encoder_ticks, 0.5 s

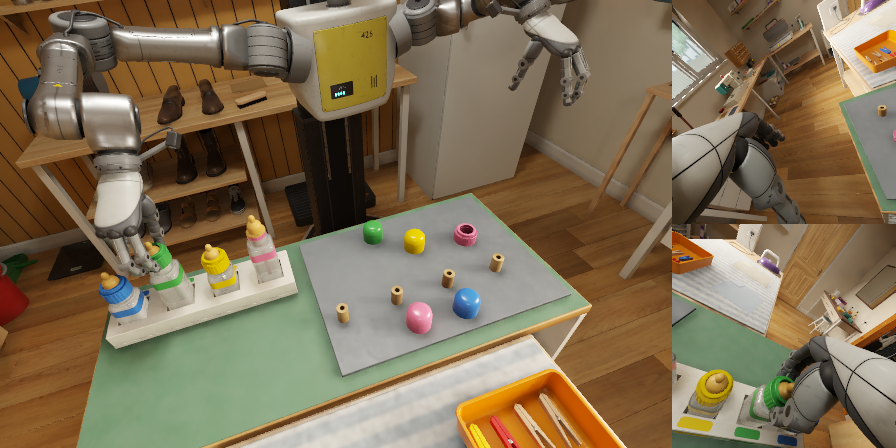R joints 112 116 -120 101 -96 49 -148, 498 -597 1004, 0 0 -100, 92 -39 0, 40, tips 14 22 134, 26 78 135, 7 79 135, -11 47 60. L joints 79 77 -57 143 71 -98 98, 530 242 1096, 0 0 -100, -96 -29 0, 104, tips 9 10 133, 25 -112 135, 7 -113 135, -11 -113 131. Torso joints 666. Base. Camera 1024 -445 1413, -70 26 -66, 42 90 -9
3326,3371,680,3196,952,2604,362,40,14,22,134,26,78,135,7,79,135,-11,47,60,2952,2928,1402,3676,2861,934,3164,104,9,10,133,25,-112,135,7,-113,135,-11,-113,131,666,0,0,2048

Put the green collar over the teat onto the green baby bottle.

3303,3291,730,3236,789,2824,851,24,16,47,128,24,66,133,6,67,132,-11,46,60,2952,2926,1402,3674,2861,934,3163,104,9,10,133,25,-112,135,7,-113,135,-11,-113,131,666,0,0,2048
